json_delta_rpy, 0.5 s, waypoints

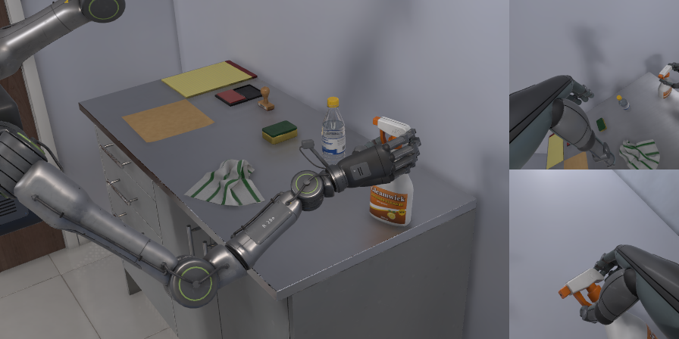R 893 -474 230, 94 35 0, 32 -87 38, 71, tips 17 13 148, 25 103 149, 4 100 149, -15 95 145, -33 97 130. L 699 -131 575, 0 0 -100, -100 0 0, 114, tips 18 13 147, 25 -124 148, 5 -124 149, -15 -125 145, -33 -123 122. Camera -94 -1542 991, 43 75 -50, 85 -53 -7

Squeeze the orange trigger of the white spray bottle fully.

{"right": {"position": {"x": -0.2, "y": -0.4, "z": 2.0}, "rotation": {"roll": 0.5, "pitch": 0.4, "yaw": -0.2}, "grip": 0.63, "thumb": {"thumb_x": -0.3, "thumb_y": -0.1, "thumb_z": 0.1}, "index": {"index_x": -0.3, "index_y": 1.3, "index_z": 0.0}, "middle": {"middle_x": 0.0, "middle_y": 0.5, "middle_z": 0.5}, "ring": {"ring_x": 0.0, "ring_y": 1.0, "ring_z": 0.0}, "little": {"little_x": 0.0, "little_y": 0.1, "little_z": 0.0}}, "left": {"position": {"x": -0.6, "y": -0.1, "z": -0.7}, "rotation": {"roll": -0.1, "pitch": -0.1, "yaw": 0.0}}}
